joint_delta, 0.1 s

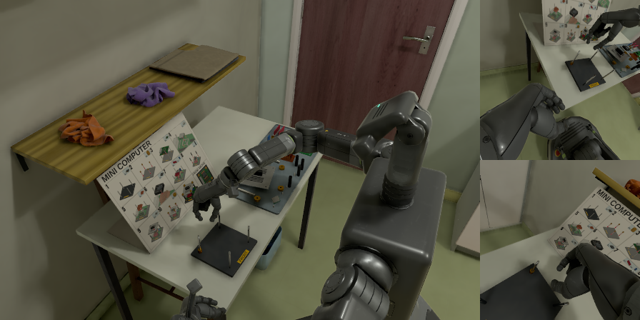R joints 78 25 -77 102 51 -68 55, 512 28 118, -3 15 -99, 91 42 4, 10, tips 15 29 125, 15 65 126, 7 43 72, -9 40 64, -21 39 58. L joints 37 88 -51 118 118 -47 22, 333 255 95, -42 -66 -62, -90 23 37, 20, tips 15 -29 124, 21 -64 125, 4 -64 125, -12 -65 122, -27 -67 109. Torso joints 249. Base. Camera 43 653 990, 37 -67 -64, -87 -49 0

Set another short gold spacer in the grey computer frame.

R499579516535529503486501t500500500i500501500m500500502r500500501l500500501 L501501501500502499499499t500500500i500500501m500500500r500499500l500500500 T499 B500500500
